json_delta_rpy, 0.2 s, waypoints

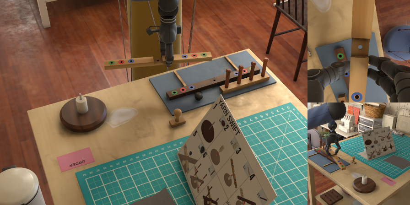R 691 -68 1058, -1 0 -100, -100 6 1, 30, tips 0 -26 176, 15 27 178, -15 26 177. Base. Camera 2104 -316 2163, -72 9 -69, 15 99 -2

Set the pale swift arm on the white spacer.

{"arm": {"position": {"x": 21.3, "y": -49.2, "z": 2.6}, "rotation": {"roll": -0.6, "pitch": 0.1, "yaw": -4.5}, "grip": 0.10, "thumb": {"thumb_x": 0.0, "thumb_y": 18.2, "thumb_z": -6.3}, "index": {"index_x": 0.0, "index_y": -14.1, "index_z": -4.6}, "middle": {"middle_x": 0.0, "middle_y": -14.0, "middle_z": -4.4}}}
